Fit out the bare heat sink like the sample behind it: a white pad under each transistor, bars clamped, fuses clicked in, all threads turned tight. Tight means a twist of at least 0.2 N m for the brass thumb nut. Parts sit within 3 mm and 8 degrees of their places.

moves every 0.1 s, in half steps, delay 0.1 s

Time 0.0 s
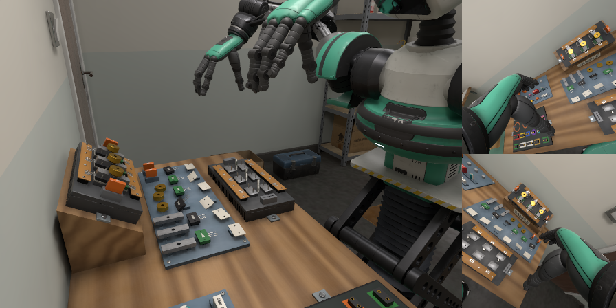C522 R494535451500600500413500450096t515488623i521606624m504606625r487607622l472604602e572492527 L521516369499600500587501550096t515512623i521394624m504394625r487393622l472396602e594487315

hold
B497497496
B491491485
B482483472
B476478463
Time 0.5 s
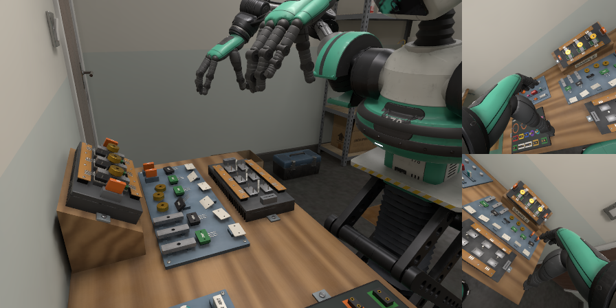C522 R495535456500600501412500452096t515488623i521606624m504606625r487607622l472604602e575492529 L520517373499600501588500547096t515512623i521394624m504394625r487393622l472396602e593487318

B475477462
B480481468
B488489481
hold
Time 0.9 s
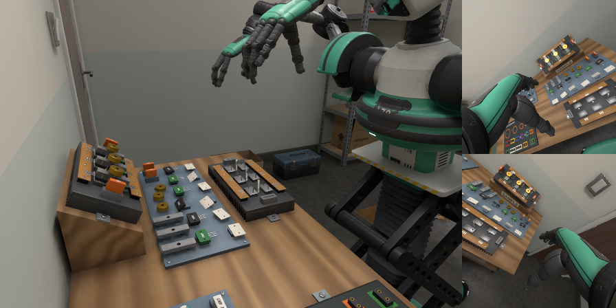C522 R505535484499600500408499461096t515488623i521606624m504606625r487607622l472604602e590492545 L521516399499600499592501538096t515512623i521394624m504394625r487393622l472396602e587487333

hold
hold
hold
hold
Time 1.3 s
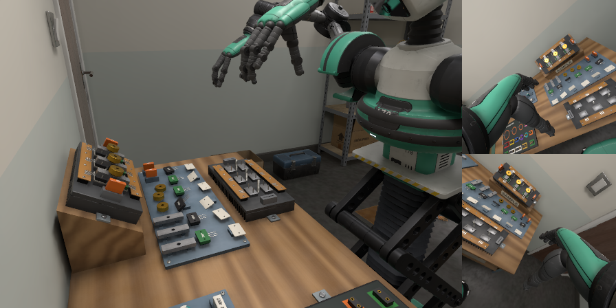C522 R504535481500600501408500462096t515488623i521606624m504606625r487607622l472604602e592492547 L520517396499600500592500538096t515512623i521394624m504394625r487393622l472396602e586487334

hold
hold
hold
L500500497
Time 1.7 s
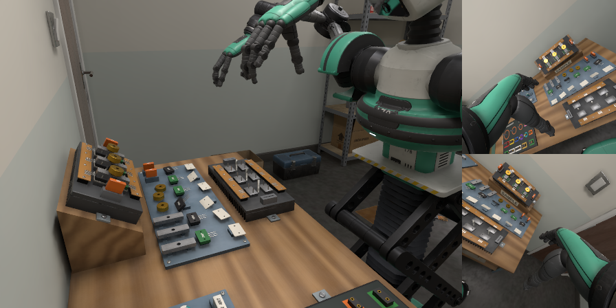C522 R505535482500600500408500462096t515488623i521606624m504606625r487607622l472604602e592492547 L521516398499600500592501538096t515512623i521394624m504394625r487393622l472396602e586487335

Rr500499500
Ri501500500m501500500r500480501l501492504
Ri502500500m502500500r501448487l503463506
Ri502500500r502437457l507439486
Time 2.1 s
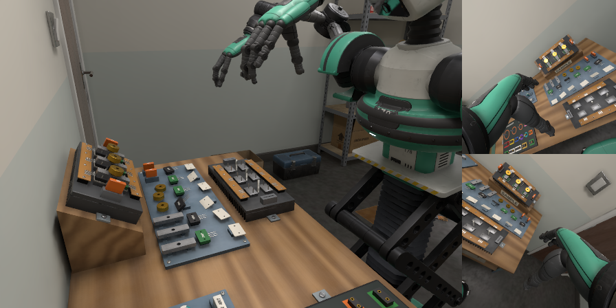C522 R504535482500600500408500462096t515488623i522605624m504606625r487594623l472599605e592492547 L521516398499600500592501538096t515512623i521394624m504394625r487393622l472396602e586487334

Rr502458447l506447460
Rr502486461l505473456
Rr501499487l501496474
Rr500500498l500500491
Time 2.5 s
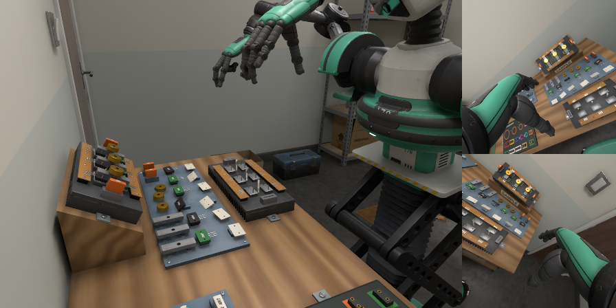C522 R504535482500600500408500462096t515488623i523606624m506606625r490540570l479538567e592492547 L520516397499600500592501538096t515512623i521394624m504394625r487393622l472396602e586487334

Rr500500498
R499498502r500501497l500500498
R493498505497496497500r500500498l500500498
R485500508494492498500r500500498e484526513
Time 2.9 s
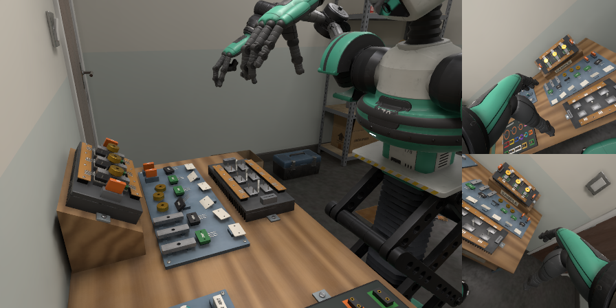C522 R504535482500600500408500462096t515488623i523606624m506606625r490540567l479539562e592492547 L521516397499600500592501538096t515512623i521394624m504394625r487393622l472396602e586487334

R477504512491486498500r500500499l500500498e473540519
R469508515488480495500e462550520
R461516515487474494500e450558518
R457526508487468494500e439566514
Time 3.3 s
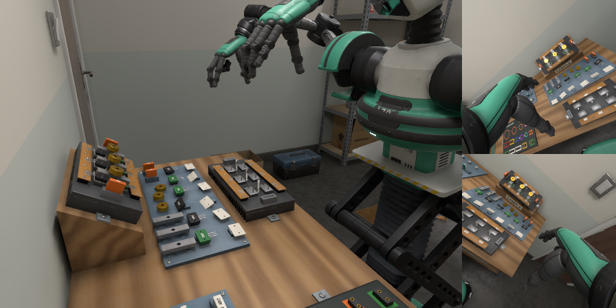C522 R498537485505600492414500449096t515488623i523606624m506606625r490540566l478539560e584503551 L521516397499600500592501538096t515512623i521394624m504394625r487393622l472396602e586487334

R450536500487462494500e427570509
R447546489487456494500e416570500
R445554475487450497500e408566488
R447560460490444499500e402560477
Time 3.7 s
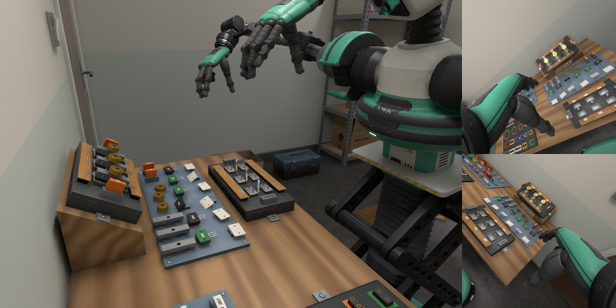C522 R489545483512598485431498428096t515488623i523606624m506606625r490540566l478539560e572514552 L521516397499600500592501538096t515512623i521394624m504394625r487393622l472396602e586487334

R450562447493440505500
R453560434496438507500
R458556428498436509500e398524440
R463548427498438512500e411510435
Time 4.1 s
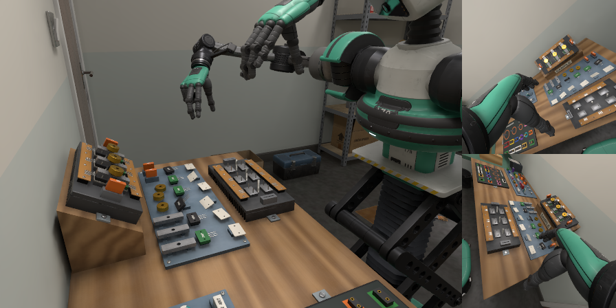C522 R479558471516598487469493405096t515488623i523606624m506606625r490540566l478539560e551525544 L520516397499600500592501538096t515512623i521394624m504394625r487393622l472396602e586487334

R464536431501442517500e419492432
R472534437504446517500e430488431
R473520446504450517500e445482435
R476512454503456515500e452478439
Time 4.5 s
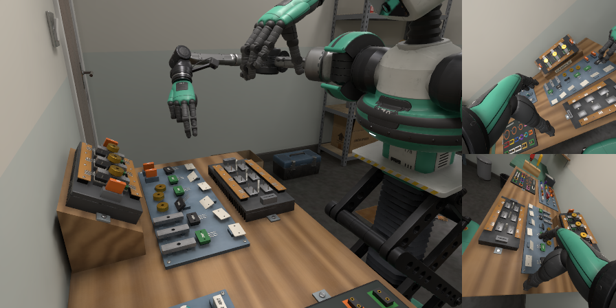C522 R472566458510599494511493401096t515488623i523606624m506606625r490540566l478539560e533525530 L520516397499600500592501538096t515512623i521394624m504394625r487393622l472396602e586487334

R480508465504464514500e463482448
R484500473504474514500e477480462
R489498483502482510500e484486473
R495498490502490507500e490492484
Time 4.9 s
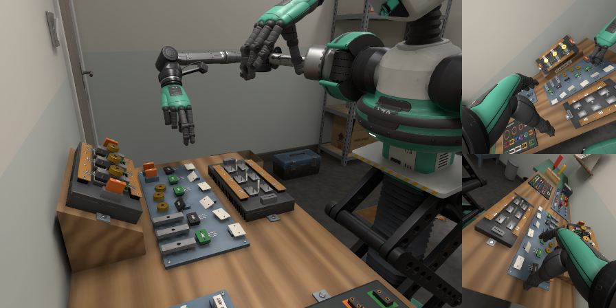C522 R467567451502600499535498406096t515488623i523606624m506606625r490540566l478539560e525521519 L520516397499600500592501538096t515512623i521394624m504394625r487393622l472396602e586487334

R500502497502496501500e495500493
Re501494498
hold
hold
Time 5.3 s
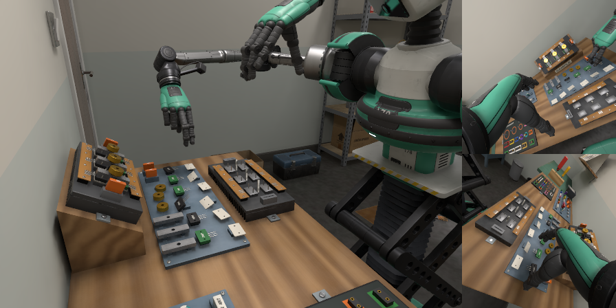C522 R467567450501600499538499408096t515488623i523606624m506606625r490540566l478539560e524520516 L520516397499600500592501538096t515512623i521394624m504394625r487393622l472396602e586487334

R502502501
hold
R500506500t500505501i500491501m500494500 L509498474
R503522503t500511501i500486501m500489500 L527498431
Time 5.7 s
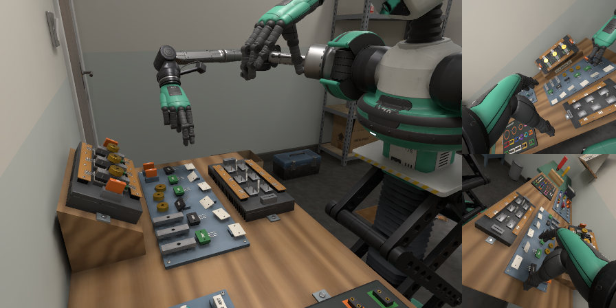C522 R467567450501600499538499407096t515488623i523605624m506606625r490540566l478539560e524519516 L521516397499600500592501538096t515512623i521394624m504394625r487393622l472396602e586487334

R506540502t500511501i501486500m500488500 L544500396
R509558502502500501500t500512500i501489500m500488500 L550500382
R510564503t500512500i500488500m500488500 L548498384
R508558506t500512500i500489500m500488500 L546498387e595536444
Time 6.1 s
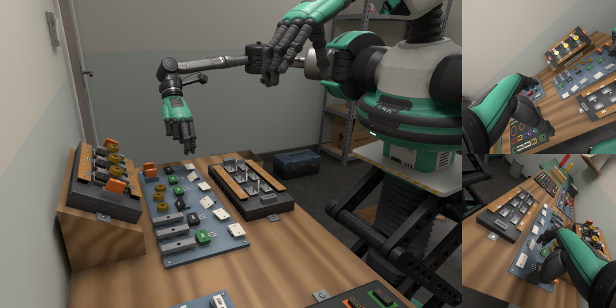C522 R468577451500600500538500407072t515502624i524588625m506591625r490540566l478539560e524522517 L529516376499600500592501538096t515512623i521394624m504394625r487393622l472396602e599493321

R505544507t500512500i500495500m500489500 L546500390
R505530504t500504500i500496500m500495500 L547500388
R503512500t500503500i500498500m501496500 L547498385
R501504498t500502500 L547498385
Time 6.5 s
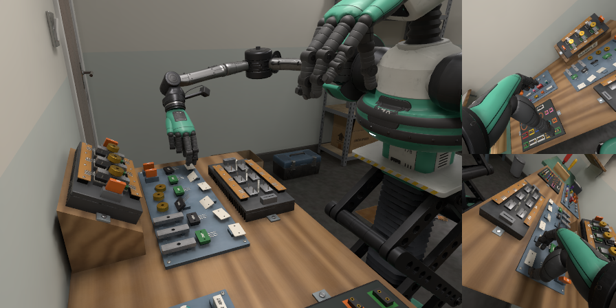C522 R469586452500600500538500407050t515513624i524578625m506579625r490540566l478539560e525526519 L540516349499600500592501538096t515512623i521394624m504394625r487393622l472396602e624505309

R500500500t501516498i499492499m500492498r500500498l501501498 L536500410
Rt500502500i500499500m500499500r499500500l501500500 L519500456
Ri500502500r500500501
Rr500500501l500500501 L497498503
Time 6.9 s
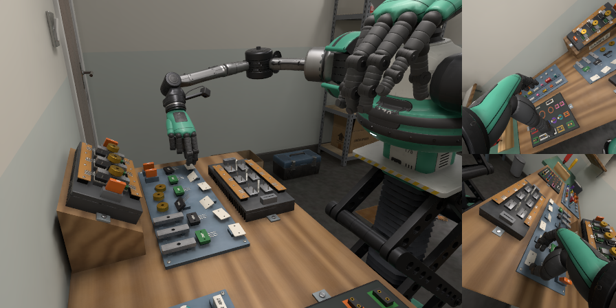C522 R469586451500600500538500407039t516521624i523574625m506575625r490540565l479539559e525526519 L546517337499600500592501538096t515512623i521394624m504394625r487393622l472396602e632510307

Ri500502500
Rm500501500
hold
hold
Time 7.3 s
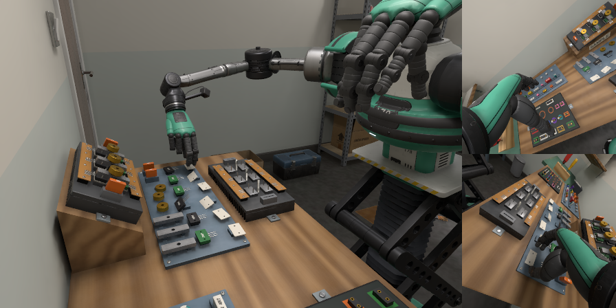C522 R469586452500600500538500407046t515516624i524578625m507578625r490540566l479539560e525526519 L545516337499600500592501538096t515512623i521394624m504394625r487393622l472396602e632509307

hold
L500498503
hold
hold
L500500500
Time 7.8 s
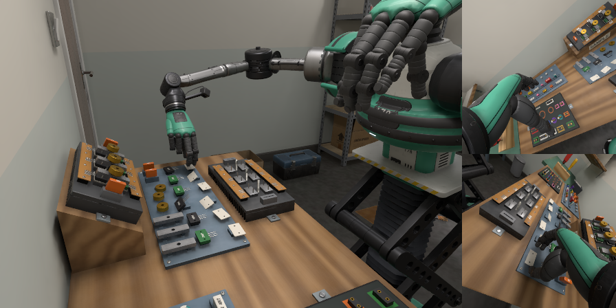C522 R469586452500600500538500407047t515516624i524578625m507578625r490540566l479539560e525526519 L545516338499600500592501538096t515512623i521394624m504394625r487393622l472396602e632509307

hold
R500502500
R503512500
R503520500e500500500
R503522500502500501500
R500518500
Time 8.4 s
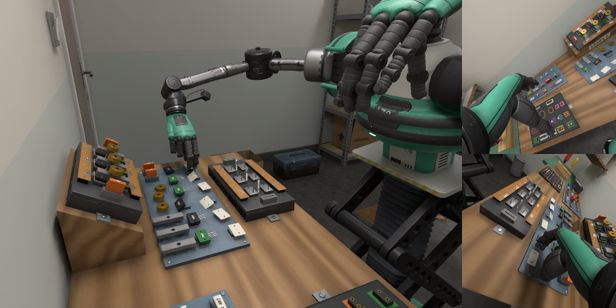C522 R469589452500600500538500408047t515516624i523578625m507578625r490540566l479539560e525526519 L545516338499600500592501538096t515512623i521394624m504394625r487393622l472396602e632509307

R502514501
R502508501
R500504500
R500504500
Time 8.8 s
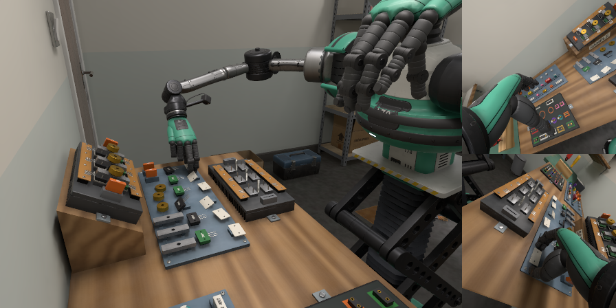C522 R469591452500600500538500407047t515516624i523578625m507578625r490540566l479539560e525527518 L545516338499600500592501538096t515512623i521394624m504394625r487393622l472396602e632510307

hold
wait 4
R500500500t500503500i500498500m500497500
Rt500505500i500496500m500495500
Ri500496500m500495500
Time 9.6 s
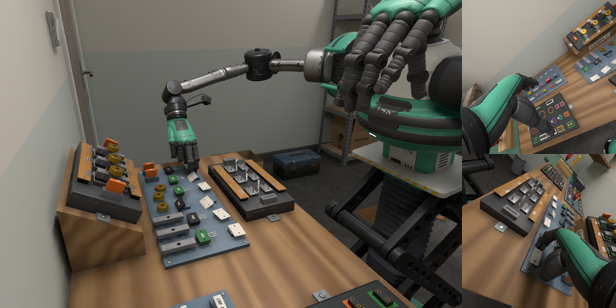C522 R469591452500600500538501408046t515516624i523577625m507577625r490540566l479539560e525527518 L545516338499600500592501538096t515512623i521394624m504394625r487393622l472396602e632510307

Rt500505500i500496500m500495500
Rt500504500i500496500
Ri500499500m500498499l500500499
Rt500506499i500499500m500498499r500500497l500500497
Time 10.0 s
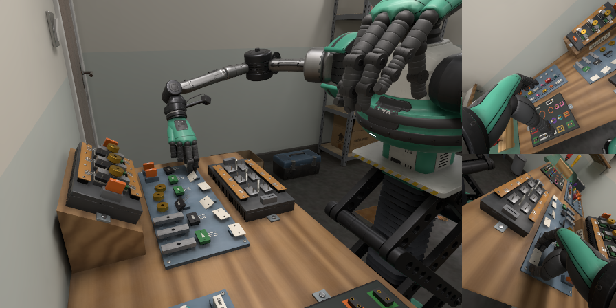C522 R469591452500600500538501408037t515520625i524572625m506572626r490540566l479539560e525527518 L545516338499600500592501538096t515512623i521394624m504394625r487393622l472396602e632510307

hold
Rt500507499i500497500m500497500r500500497l501500497
Rr500500497l501501498
Rm500496499r500500497l501501498
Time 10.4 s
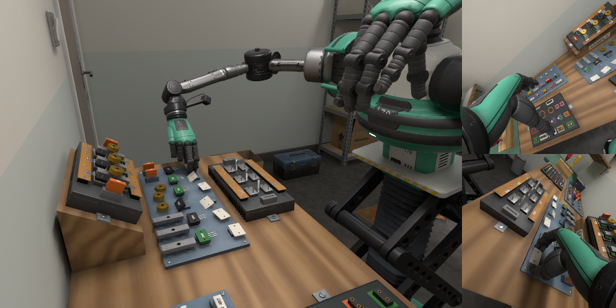C522 R469591451500600500538501408036t515521624i524573625m507572625r490540563l479539557e525527518 L545516338499600500592501538096t515512623i521394624m504394625r487393622l472396602e632510307

R500498500l500501498
R500484500r500501498
R503464500
R514438496
